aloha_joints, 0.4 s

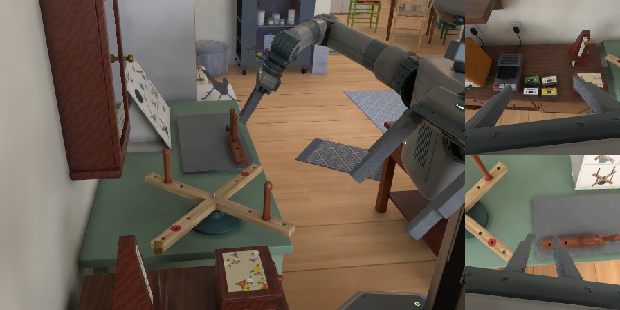R joints 106 63 -97 131 -105 81 70, 565 -310 195, 46 0 -89, -1 -100 -1, 42. L joints 62 111 -14 139 100 -88 -124, 360 498 408, 65 20 -73, 31 -95 2, 128. Torso joints 580. Base. Camera 555 1034 743, 3 -89 -46, -100 -4 1
[1.083, 1.941, -0.244, 2.424, 1.750, -1.528, -2.159, 1.00, 1.853, 1.104, -1.690, 2.278, -1.830, 1.408, 1.217, 0.33, 0.580, 0.000, 0.000, 0.000]

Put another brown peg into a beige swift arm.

[1.079, 1.941, -0.240, 2.424, 1.750, -1.529, -2.158, 1.00, 1.858, 1.258, -1.726, 2.123, -1.849, 1.369, 1.044, 0.33, 0.580, 0.000, 0.000, 0.000]
